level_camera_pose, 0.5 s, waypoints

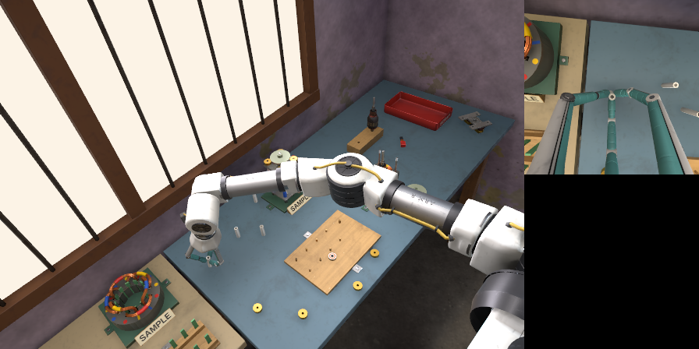R -309 942 662, -22 95 23, 93 13 34, 9, tips 0 -10 200, 9 6 200, -10 6 200. Base. Camera 1004, -10 68 73, 99 15 0
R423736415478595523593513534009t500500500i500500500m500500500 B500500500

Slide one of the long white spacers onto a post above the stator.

R465721435484597521598512518000t500505498i495496498m505495498
